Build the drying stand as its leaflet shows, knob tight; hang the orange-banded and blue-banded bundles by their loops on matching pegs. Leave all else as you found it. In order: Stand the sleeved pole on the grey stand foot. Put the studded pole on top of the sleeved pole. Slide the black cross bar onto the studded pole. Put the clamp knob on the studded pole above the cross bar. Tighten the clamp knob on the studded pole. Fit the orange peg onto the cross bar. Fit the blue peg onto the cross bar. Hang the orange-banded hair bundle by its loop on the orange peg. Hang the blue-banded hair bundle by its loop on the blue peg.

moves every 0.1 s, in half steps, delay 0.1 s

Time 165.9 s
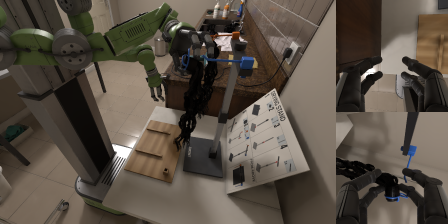C541 R519541344535522409531405488042t518471647i518529646m482521646r482479645e430540366 L490630435528596502473510404039t519528647i518472647m482472647r482528647e399562454

hold
hold
hold
hold
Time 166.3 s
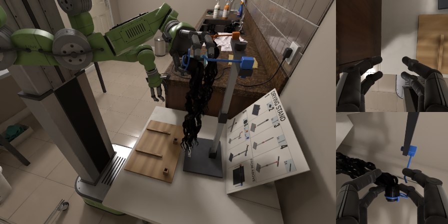C541 R519541344535523409531405488042t518471647i518529646m482521646r482479645e430540366 L490630435528596502473510404039t519528647i518472647m482472647r482528647e399562454

hold
hold
hold
R507498496500498500500
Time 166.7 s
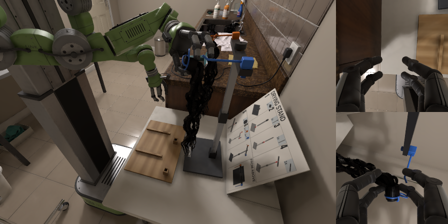C541 R519541344535523409531405488042t518471647i518529646m482521646r482479645e430540366 L490630435528596502473510404039t519528647i518472647m482472647r482528647e399562454

R517498494497496499500
R520500494497496499500
R521500496497496499500
R521500493498496501500
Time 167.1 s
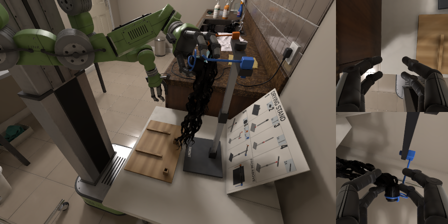C541 R523541343537521410530405490042t518471647i518529646m482521646r482479645e431540366 L490630435528596502473510404039t519528647i518472647m482472647r482528647e399562454

R520500494498494501500
R513506495499488503500
R510510497500482504500
R510508497498478505500 L497498499
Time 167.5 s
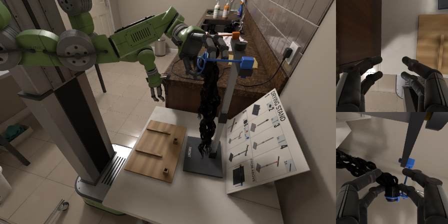C541 R528543342542521412533406493042t518471647i518529646m482521646r482479645e433541365 L490630435528596502473510404039t519528647i518472647m482472647r482528647e399562454

R512508496498478505500
R512506496498480505500
R510504497499486503500
R505500497500492500500
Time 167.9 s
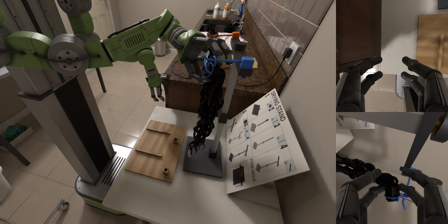C541 R531544342554522419537407499042t518471647i518529646m482521646r482479645e428543363 L490630435528596502473510404039t519528647i518472647m482472647r482528647e399562454

hold
hold
hold
hold
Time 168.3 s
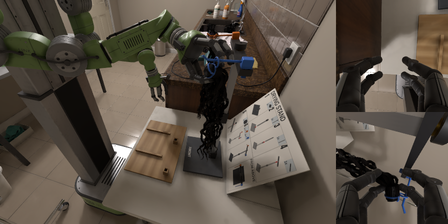C541 R532545342556522420537407500042t518471647i518529646m482521646r482479645e427544362 L490630435528596502473510404039t519528647i518472647m482472647r482528647e399562454

hold
hold
hold
hold
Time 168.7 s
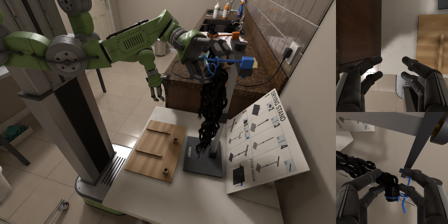C541 R532545342556522420537407500042t518471647i518529646m482521646r482479645e427544362 L490630435528596502473510404039t519528647i518472647m482472647r482528647e399562454

hold
hold
hold
hold
